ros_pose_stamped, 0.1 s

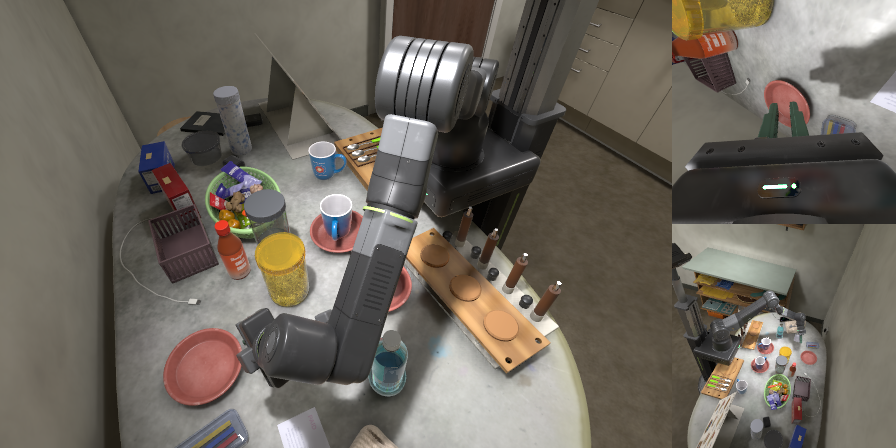R 671 280 129, 28 -55 -79, -16 78 -60, 16. Base. Camera 627 619 748, -24 -64 -73, -91 40 -5
pose: {position: {x: 0.6709, y: 0.2802, z: 0.1285}, orientation: {x: -0.123, y: 0.938, z: -0.306, w: 0.110}}
gripper: {position: 0.0158}
base: {forward: 0.0000, left: 0.0000, turn_left: 0.000}

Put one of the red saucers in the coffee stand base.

pose: {position: {x: 0.7032, y: 0.3064, z: 0.0909}, orientation: {x: -0.205, y: 0.915, z: -0.332, w: 0.101}}
base: {forward: -0.0001, left: 0.0000, turn_left: 0.000}
